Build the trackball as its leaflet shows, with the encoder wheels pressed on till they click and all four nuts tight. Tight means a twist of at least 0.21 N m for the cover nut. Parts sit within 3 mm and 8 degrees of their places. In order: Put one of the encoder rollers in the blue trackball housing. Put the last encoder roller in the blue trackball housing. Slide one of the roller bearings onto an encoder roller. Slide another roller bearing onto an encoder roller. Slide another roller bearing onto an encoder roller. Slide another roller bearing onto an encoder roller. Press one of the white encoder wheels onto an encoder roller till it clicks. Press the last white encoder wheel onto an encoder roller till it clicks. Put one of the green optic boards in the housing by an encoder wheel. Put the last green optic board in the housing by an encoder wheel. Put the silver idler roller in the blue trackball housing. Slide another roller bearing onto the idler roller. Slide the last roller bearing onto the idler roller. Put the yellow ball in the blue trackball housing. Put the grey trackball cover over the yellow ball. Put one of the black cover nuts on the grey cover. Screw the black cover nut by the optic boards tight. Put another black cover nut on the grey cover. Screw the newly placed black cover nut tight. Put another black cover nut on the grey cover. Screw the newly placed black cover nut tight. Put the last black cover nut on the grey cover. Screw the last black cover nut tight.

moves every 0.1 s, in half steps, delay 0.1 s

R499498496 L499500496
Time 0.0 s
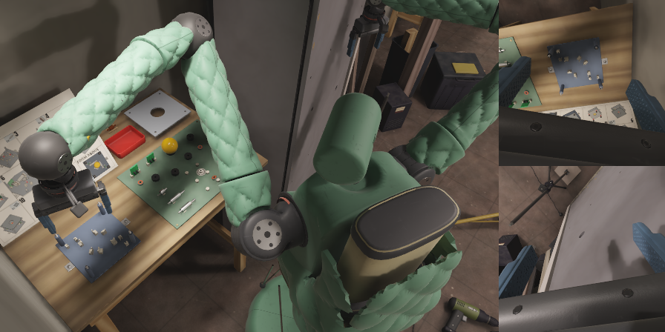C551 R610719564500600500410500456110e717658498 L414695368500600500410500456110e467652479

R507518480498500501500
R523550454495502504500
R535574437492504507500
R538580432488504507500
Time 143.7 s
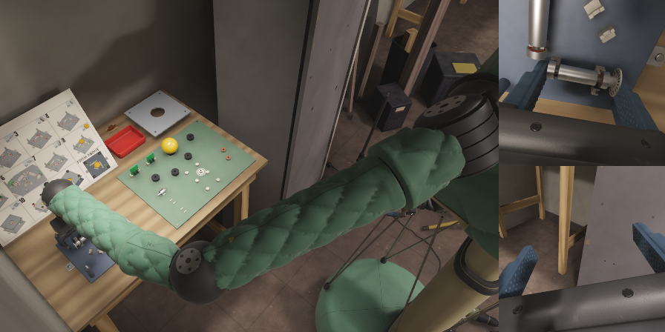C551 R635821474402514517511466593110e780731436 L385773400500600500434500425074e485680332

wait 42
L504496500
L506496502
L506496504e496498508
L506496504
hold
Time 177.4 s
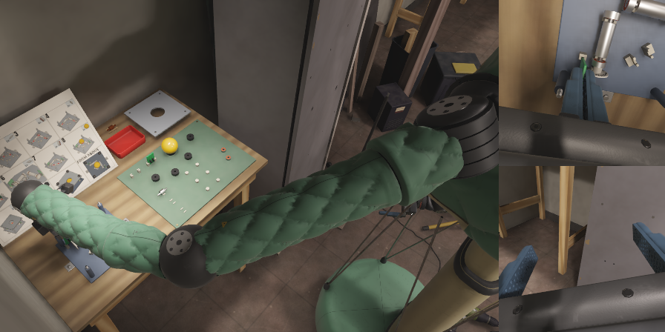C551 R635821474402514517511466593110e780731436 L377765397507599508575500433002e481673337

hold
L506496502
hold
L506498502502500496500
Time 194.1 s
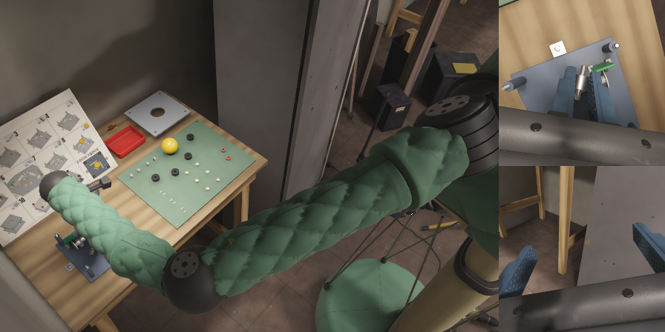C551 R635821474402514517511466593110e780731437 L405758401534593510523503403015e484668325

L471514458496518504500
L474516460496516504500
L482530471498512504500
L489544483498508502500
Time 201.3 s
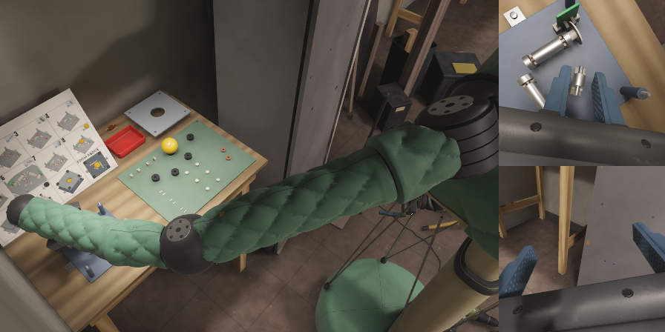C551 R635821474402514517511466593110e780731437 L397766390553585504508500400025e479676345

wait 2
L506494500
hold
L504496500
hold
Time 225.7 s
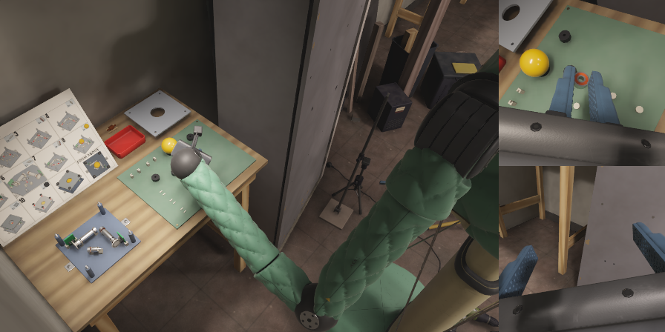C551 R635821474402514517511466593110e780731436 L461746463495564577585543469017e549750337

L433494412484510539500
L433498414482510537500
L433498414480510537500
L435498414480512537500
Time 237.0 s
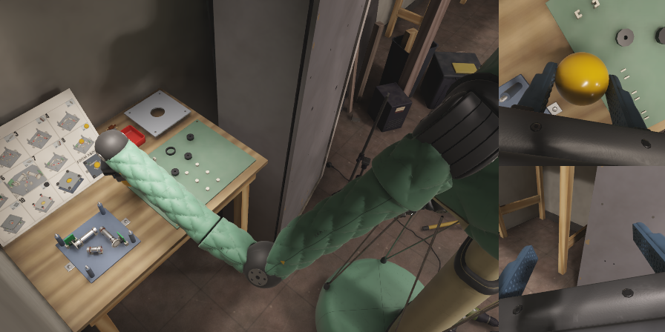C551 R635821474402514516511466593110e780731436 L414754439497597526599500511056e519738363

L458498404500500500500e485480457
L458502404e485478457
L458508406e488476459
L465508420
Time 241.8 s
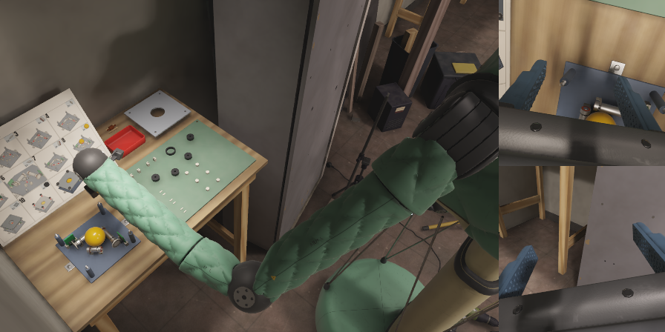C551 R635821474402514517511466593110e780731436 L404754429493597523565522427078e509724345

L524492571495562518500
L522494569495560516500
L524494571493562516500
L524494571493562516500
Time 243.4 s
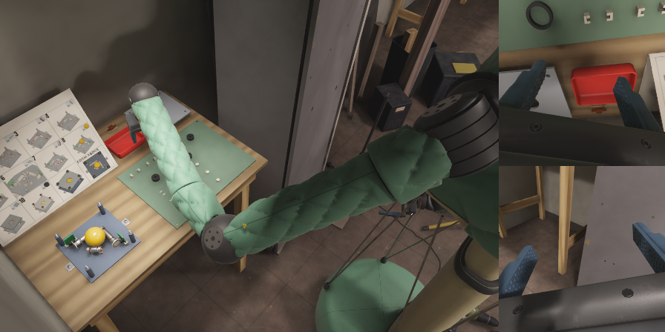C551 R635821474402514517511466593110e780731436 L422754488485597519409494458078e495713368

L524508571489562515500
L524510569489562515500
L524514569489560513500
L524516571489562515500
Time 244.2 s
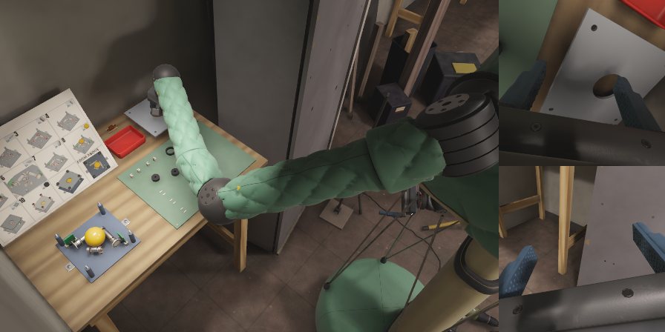C551 R635821474402514517511466593110e780731436 L432763520481597517418475552078e491708394

L512538531494530506500
L507516512
hold
L504496500
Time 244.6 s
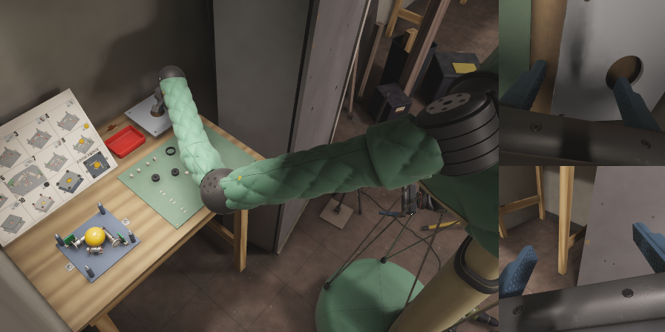C551 R635821474402514516511466593110e780731436 L433769524481597517427475563078e492708398

hold
L500506502
L492524504
L492530506
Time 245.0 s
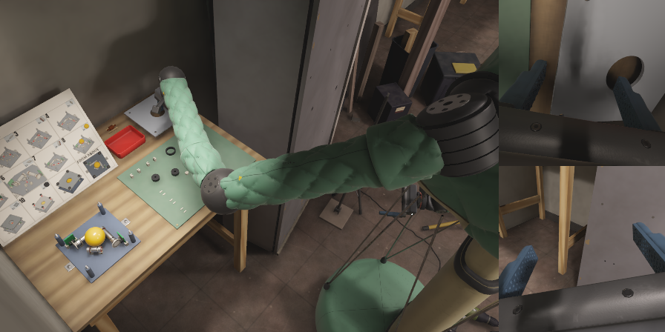C551 R635821474402514517511466593110e780731436 L433770524481597517427475563078e492708399

L496518504500500502500
hold
L502498498
L502498498
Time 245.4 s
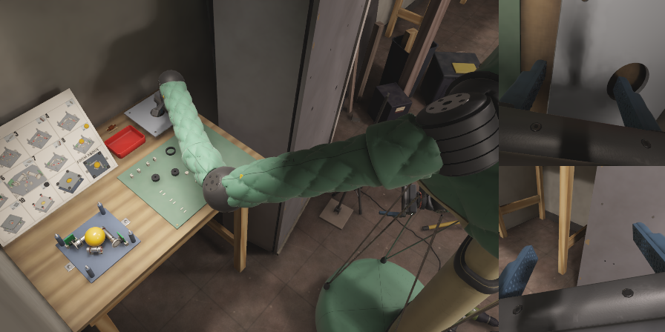C551 R635821474402514517511466593110e780731436 L431774525480597517427474563078e493709401

hold
hold
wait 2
L502496500500500500460
L502496500500500500460
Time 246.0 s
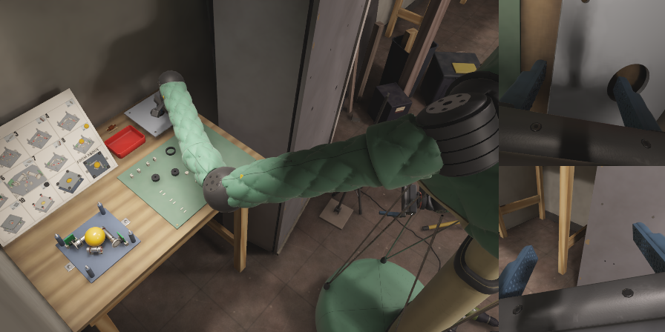C551 R635821474402514517511466593110e780731436 L431774525480597517427474563078e493709401

L502496500500500500460
L504496500500500500460
L504496500500500500490
L502496500500500500490
L502488500500500500490
L502474500
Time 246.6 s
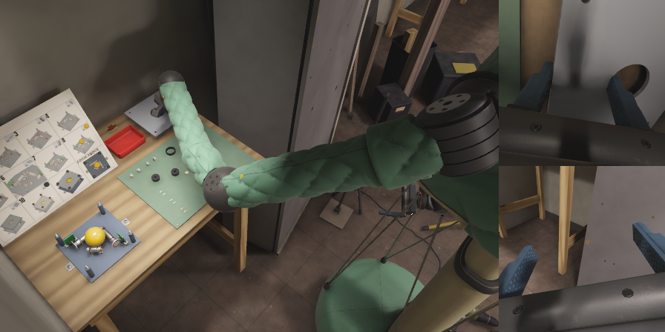C551 R635821474402514517511466593110e780731436 L431774525480597517427474563061e493709401

L502462500
L502458498
L515450485500492500500
L540436464500476498500
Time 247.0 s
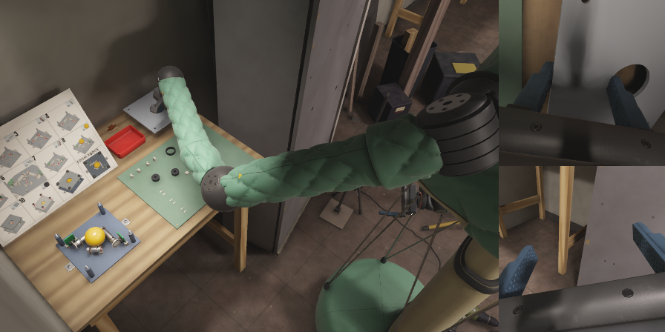C551 R635821474402514517511466593110e780731436 L431769525481597517427475563061e492708400

L561436444500460496500e493502444
L574442427500448494500
L570456424498442492500
L557470422498438492500
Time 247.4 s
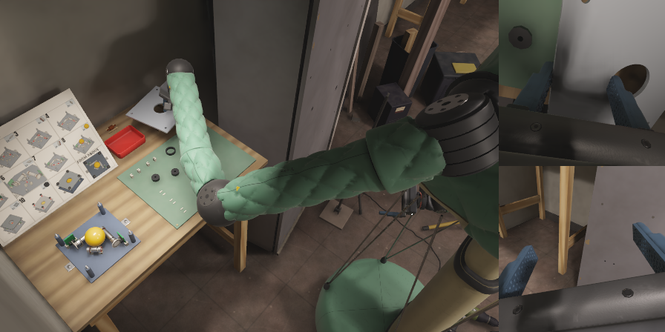C551 R635821474402514517511466593110e780731436 L444755512480597510410477536061e491709384

L535484420498438496500
L513492411496434498500
L486496403496438498500
L468498398496444500500
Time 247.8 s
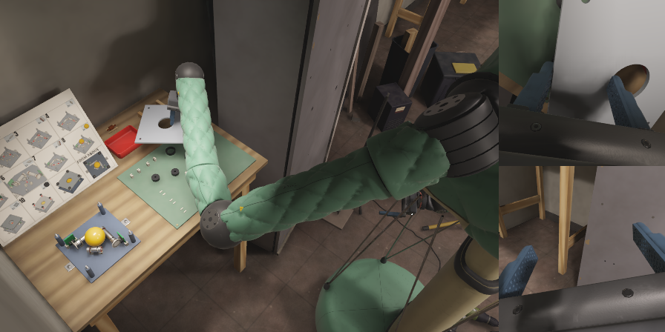C551 R635821474402514516511466593110e780731436 L449753494481598499402481491061e494713373

L456498394496452502500
L452498397498458504500
L450500397498466504500
L448500399498472502500
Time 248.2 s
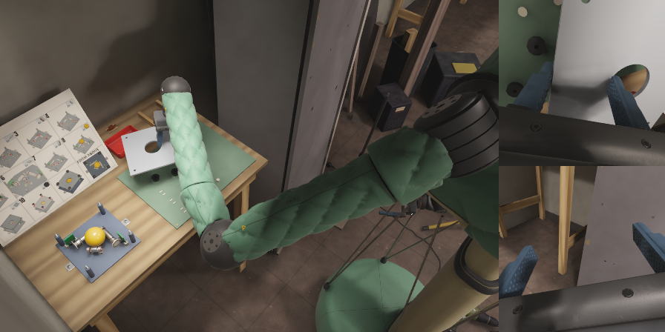C551 R635821474402514516511466593110e780731436 L439753472482598491411480459061e495712358

L446500399498478502500
L446504397498480504500
L448504399498482504500
L448502399496482504500
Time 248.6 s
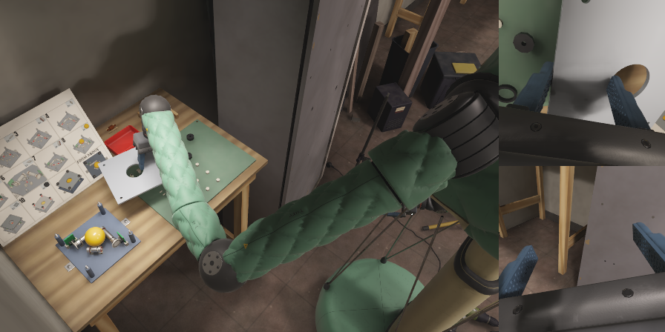C551 R635821474402514516511466593110e780731436 L429755453482598487418478446061e495708347

L448502399496482504500
L448502403498484504500
L450502405498484504500
L455500413498484504500e500472460
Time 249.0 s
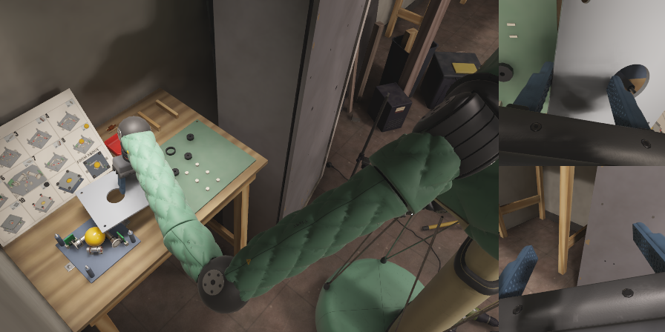C551 R635821474402514516511466593110e780731436 L416756429482597484427476436061e496702333

L461500424498486502500
L468498438498490502500
L477506451498492502500
L479514457498492502500
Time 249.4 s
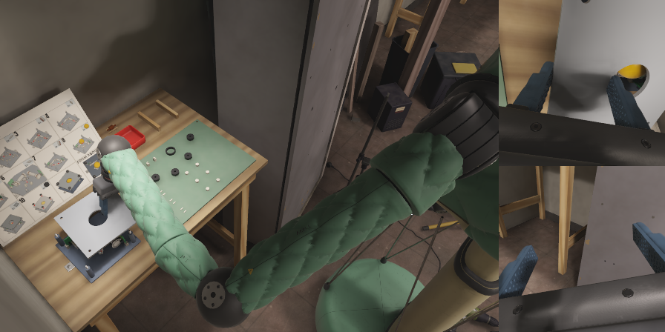C551 R635821474402514517511466593110e780731437 L407758414483597481434475429061e497698326

L486514469
L495506486500498502500
hold
hold
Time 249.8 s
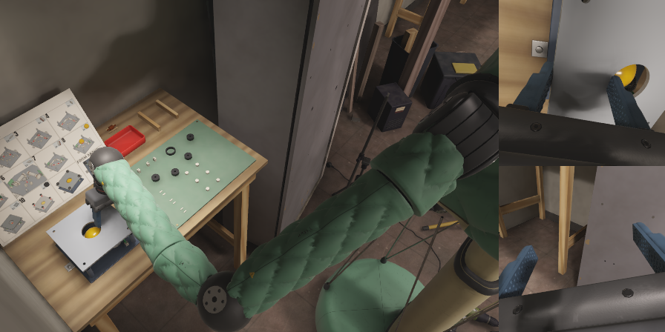C551 R635821474402514517511466593110e780731437 L404761408483597481436474427061e497698325

hold
L504498502
L504502502
L502502500
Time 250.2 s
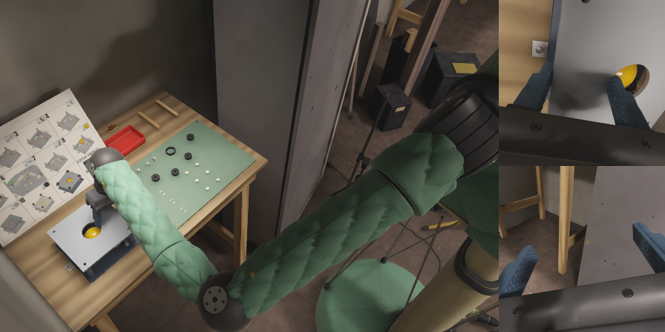C551 R635821474402514517511466593110e780731437 L405762409483597481436474427061e497698325

L502500500
L502500500
L504502500
L504500500
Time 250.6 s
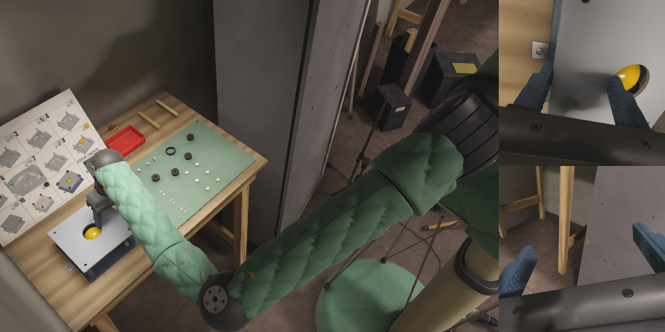C551 R635821474402514517511466593110e780731437 L404763408483597481437474427061e498699326

L502500500
hold
hold
hold
L504496500500500500510
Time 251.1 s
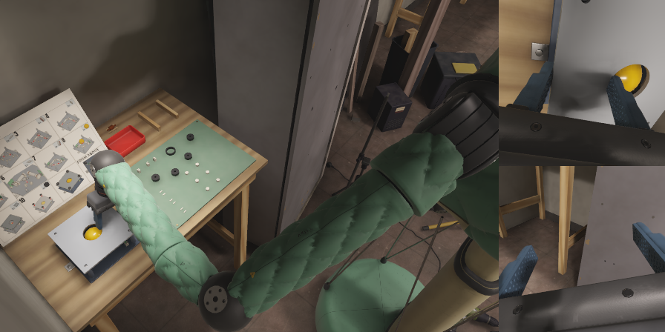C551 R635821474402514517511466593110e780731437 L404764408483597481437474427061e498699326

L504496500500500500504
hold
hold
L502488502
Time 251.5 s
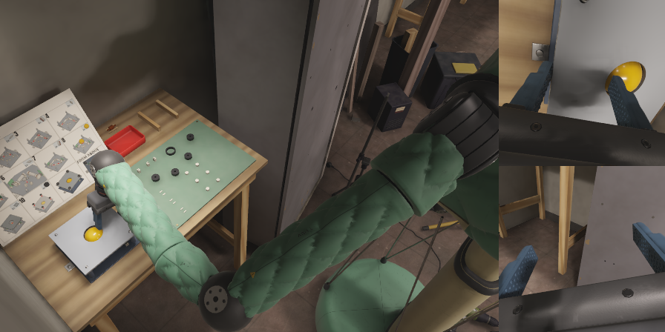C551 R635821474402514517511466593110e780731437 L405764408483597481436475427065e498699326

L506474504
L508464506
L508462508
L520474527504490500500
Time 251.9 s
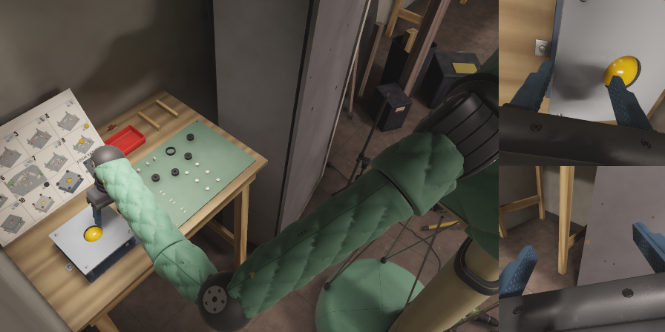C551 R635821474402514517511466593110e780731437 L405758410483597481436474427065e497697325

L538494566510472499500
L550510593516458497473
L552514603518452497500
L552512601518452495500
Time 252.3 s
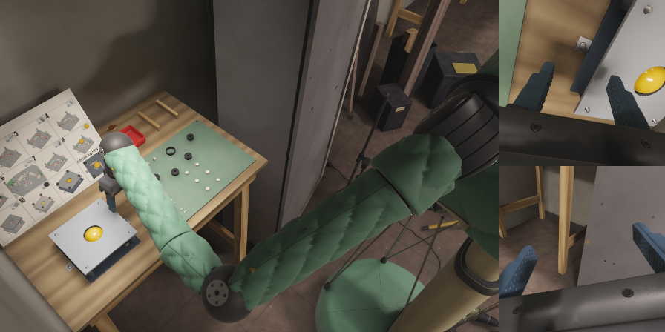C551 R635821474402514517511466593110e780731437 L414759427489599487458484411040e499707336

L552512599516454495500
L554512601516454495500
L554512601514452493500
L545520585512460493500
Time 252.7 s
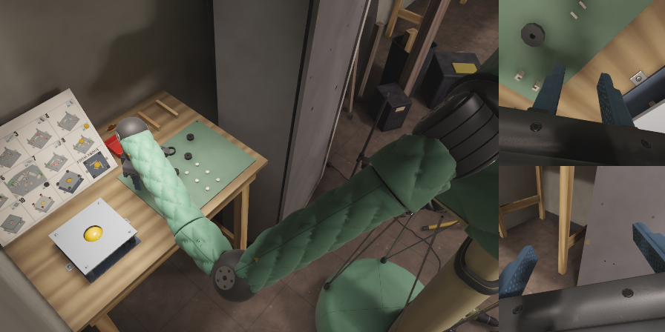C551 R635821474402514517511466593110e780731436 L424763446496600495487494401038e502717347

L536536570510468493500
L524536541506480496500
L511516515
hold
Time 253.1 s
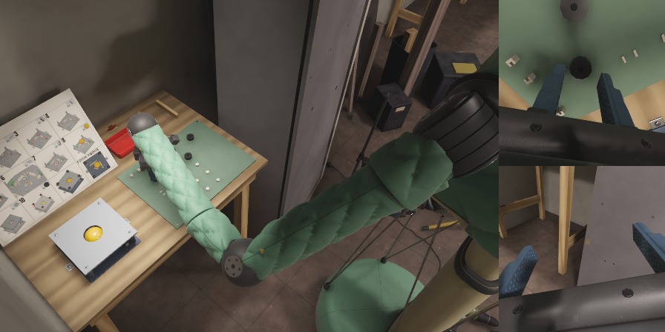C551 R635821474402514516511466593110e780731436 L430769458501600500507500400038e507726359

hold
hold
L502502500500486502500
L502510500500472502500
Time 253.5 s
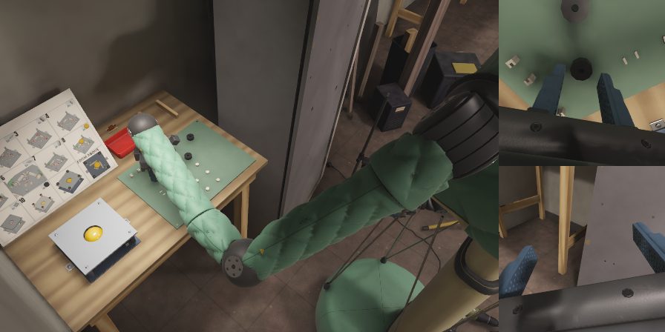C551 R635821474402514517511466593110e780731436 L430770458500600500511500401038e507727359

L502514500500468500500e509512513
L502514500500468500500e509510513
L502514500500466500500
L504514500500468500500
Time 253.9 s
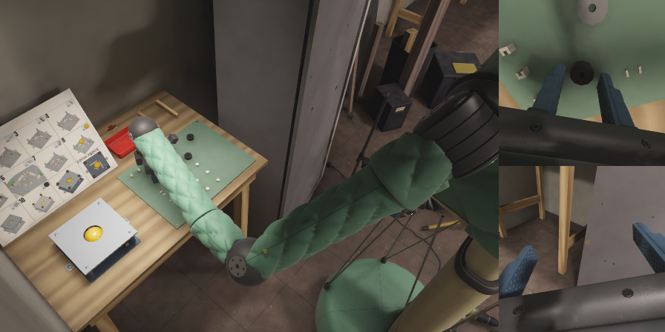C551 R635821474402514517511466593110e780731436 L430774458500600500535500406038e510730362

L502508500500480500500
L502504500
L502500500
L504500500
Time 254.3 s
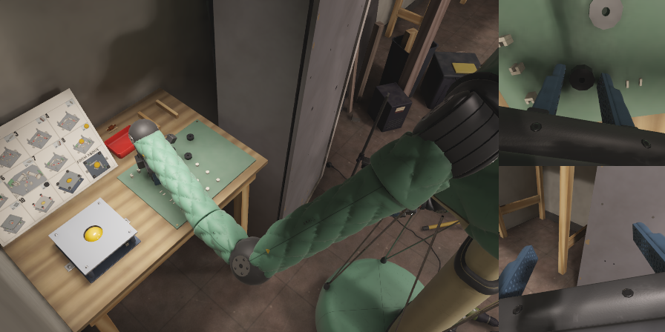C551 R635821474402514517511466593110e780731436 L430776458500600500543500410038e511731363

hold
hold
L502496500
hold
L502496500500500500462
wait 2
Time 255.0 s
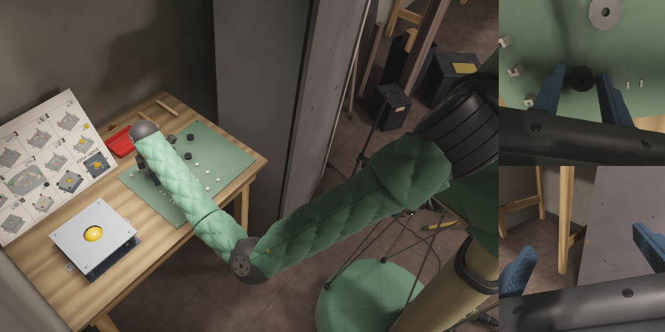C551 R635821474402514517511466593110e780731436 L430776458501600500543500410034e511731363

hold
hold
hold
L502492500
L502474500
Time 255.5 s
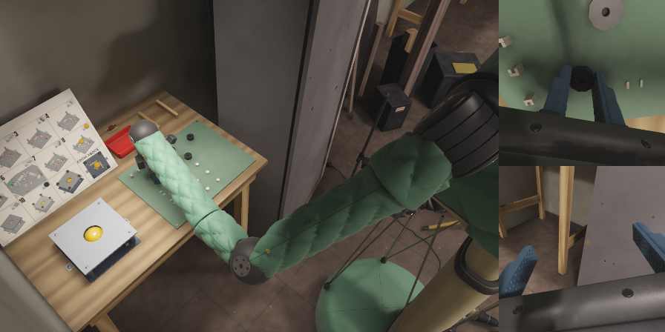C551 R635821474402514517511466593110e780731436 L430776458501600500543500410025e511731363

L500452496
L485434481500492502500
L468424462500484500500
L453424447500478500500
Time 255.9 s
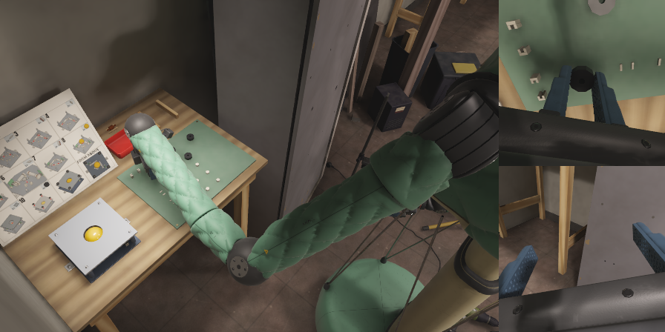C551 R635821474402514516511466593110e780731436 L427766455500600500546500411025e510729362

L444428437498476500500
L442442433498474500500
L438452430500470500500
L436468428500470500500e479472483
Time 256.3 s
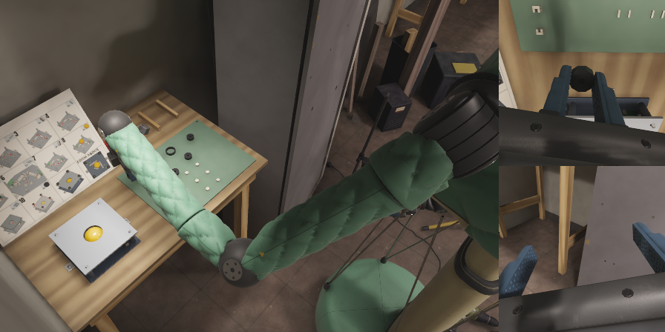C551 R635821474402514517511466593110e780731436 L413752440500600500565500424025e504723357

L431482424498470502500
L429490420498468502500
L431494422500468500500
L429496422500468502500
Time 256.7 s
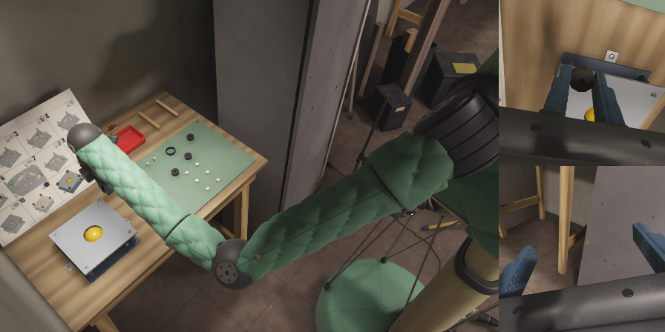C551 R635821474402514517511466593110e780731436 L397750423501600500580499441025e500717355

L431498424500468502500
L431500422500468502500
L433502426500470502500
L440508431498472502500
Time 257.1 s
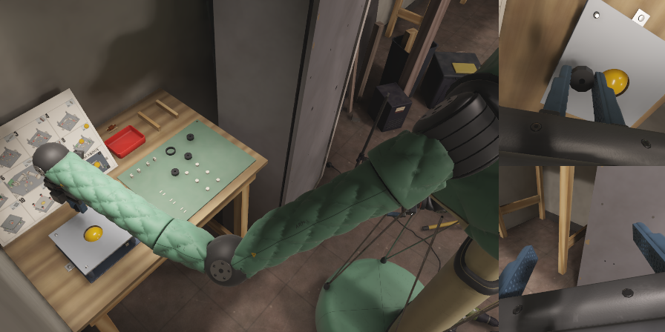C551 R635821474402514517511466593110e780731436 L382751407501600500592500461025e496712355

L448508441498476500500
L459508452498480500500e477468511
L466508460500484502500
L472516468500486502500
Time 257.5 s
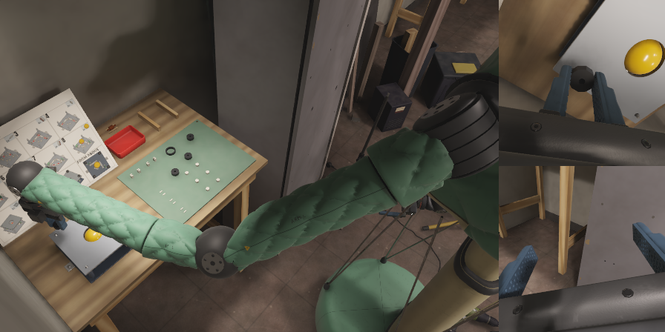C551 R635821474402514517511466593110e780731436 L372754396501600500597499476025e491706357

L478526473500488502500
L489516487
hold
L504496500
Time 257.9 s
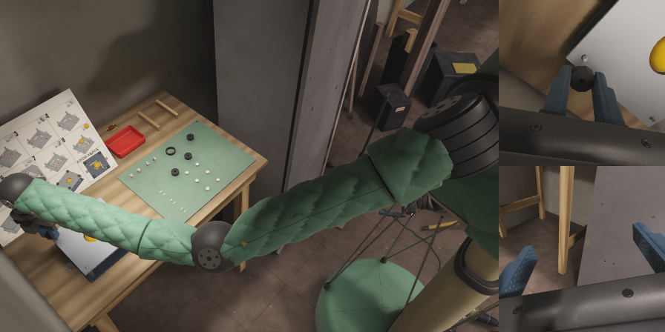C551 R635821474402514517511466593110e780731436 L368758392500600500598500481025e490705358

hold
hold
L505498510
L507504518
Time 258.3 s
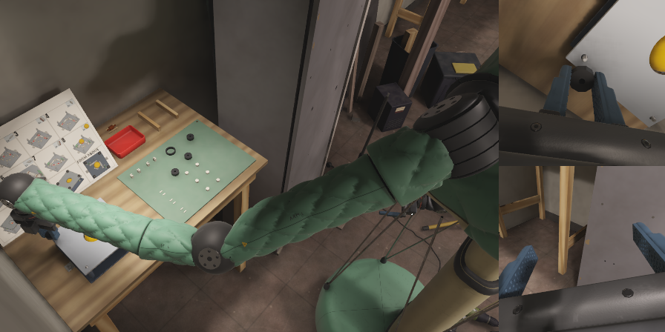C551 R635821474402514517511466593110e780731436 L368758392500600500598500481025e490705358

L509506517
L507506512502500500500
L504506506
L504506500500506500500
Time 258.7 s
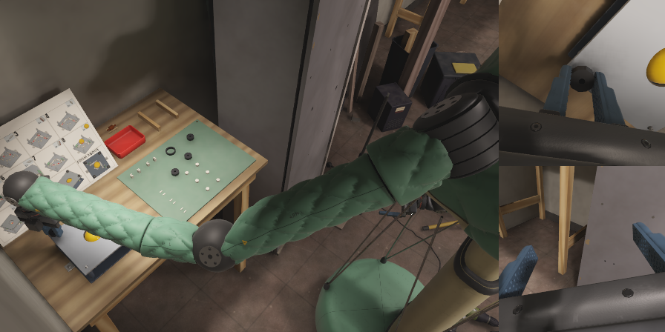C551 R635821474402514517511466593110e780731436 L369760396500600501598500481025e490706360

L504500500500542502500
L504498500500582502500
L504498500500600500500
L504498500500604500500
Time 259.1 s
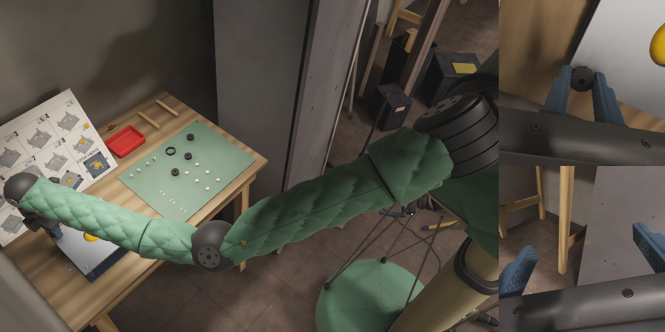C551 R635821474402514517511466593110e780731436 L369761396500600501583500445025e490705359

L504498500500606502500
L504498500500606500500
L504498500498604500500
L504498500500602502500
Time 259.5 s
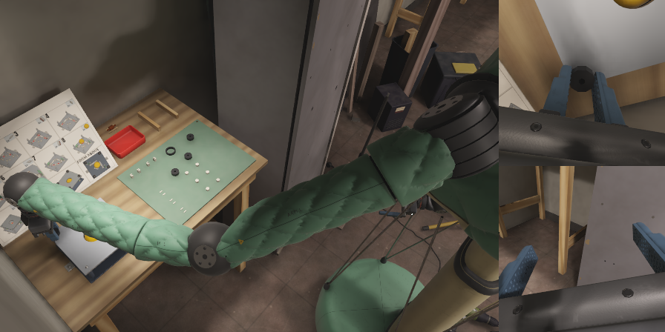C551 R635821474402514517511466593110e780731436 L369761396501600500521500402025e489701356

L504498500500604500500
L504498500498606500500
L504498500500604502500e491480490
L504498500500604500500
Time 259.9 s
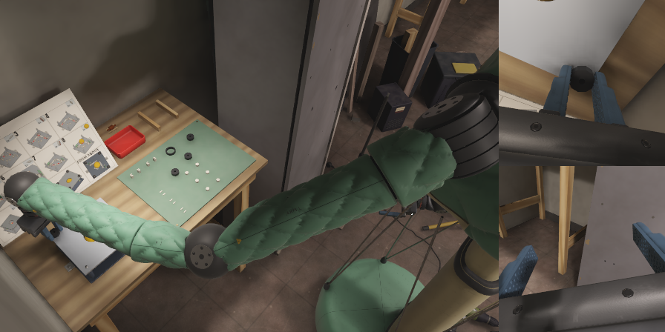C551 R635821474402514517511466593110e780731437 L369761396500600500440500420025e487697352

L504498498498606500500
L504498500498604502500
L504498500498604500500
L504498500498602500500
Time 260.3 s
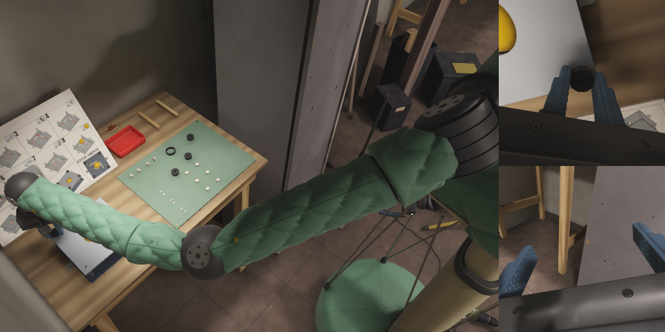C551 R635821474402514517511466593110e780731436 L369761396500600500403500476025e486695350

L504498500500604502500
L504498500500606502500
L504498498498604502500
L504496500498596502500
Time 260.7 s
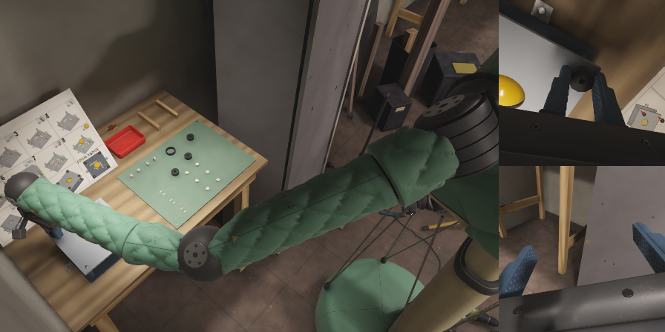C551 R635821474402514517511466593110e780731436 L369761396499600500418500557025e485691347

L504492500500562502500
L504490500500524500500
L504488500
hold
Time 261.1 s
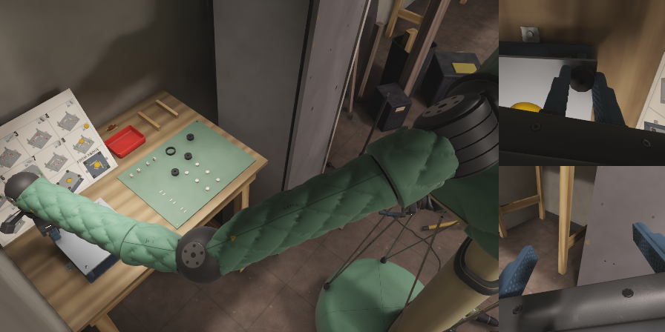C551 R635821474402514517511466593110e780731436 L369761396499600500438500578025e485690346

hold
L504488498500498502510
L504488498500498502508
L504488498500500500500
